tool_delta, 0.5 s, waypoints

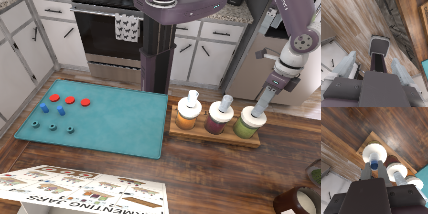R 387 430 415, 2 100 -4, -73 -1 -69, 20. L 494 341 766, 0 100 0, -77 0 -63, 94. Base. Camera 641, 6 76 64, 100 -8 0

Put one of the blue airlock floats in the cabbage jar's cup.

R500500500500500500515 L500500500 B500500500
